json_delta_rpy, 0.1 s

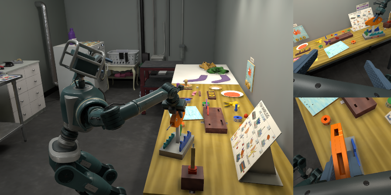R 456 -372 190, 44 40 -81, 69 -73 2, 25. L 251 328 341, 69 -67 -27, -71 -55 -44, 110. Base. Camera -136 -1476 709, 34 89 -32, 93 -36 -3

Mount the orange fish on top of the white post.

{"right": {"grip": 0.00}}
